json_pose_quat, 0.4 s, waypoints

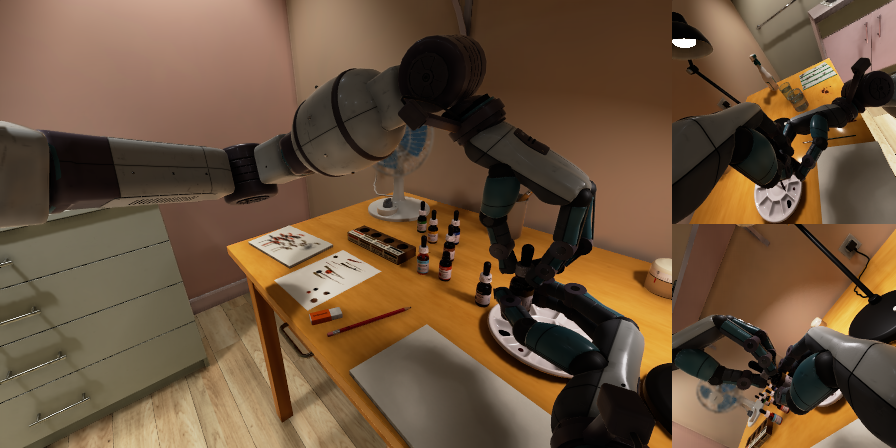R 670 -113 150, 34 94 -1, 94 -34 0, 15, tips 22 40 153, 34 75 154, 10 76 154. L 670 -111 197, 0 -3 -100, -36 93 -2, 8, tips 20 -42 153, 35 -71 155, 9 -71 154. Base. Camera 306 -256 410, 50 77 -40, 82 -57 -7
{"right": {"position": [0.670, -0.113, 0.150], "rotation": [0.403, -0.582, -0.407, -0.578], "gripper": 0.015, "thumb": [0.022, 0.040, 0.153], "index": [0.034, 0.075, 0.154], "middle": [0.010, 0.076, 0.154]}, "left": {"position": [0.670, -0.111, 0.197], "rotation": [0.004, 0.185, -0.983, 0.013], "gripper": 0.008, "thumb": [0.020, -0.042, 0.153], "index": [0.035, -0.071, 0.155], "middle": [0.009, -0.071, 0.154]}, "base": [0.000, 0.000, 0.000]}

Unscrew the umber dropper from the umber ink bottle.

{"right": {"position": [0.670, -0.113, 0.151], "rotation": [0.402, -0.581, -0.408, -0.578], "gripper": 0.000, "thumb": [0.027, 0.078, 0.137], "index": [0.030, 0.053, 0.145], "middle": [0.008, 0.058, 0.147]}, "left": {"position": [0.669, -0.111, 0.197], "rotation": [-0.005, 0.498, -0.867, 0.012], "gripper": 0.000, "thumb": [0.028, -0.083, 0.134], "index": [0.029, -0.050, 0.146], "middle": [0.007, -0.052, 0.144]}}
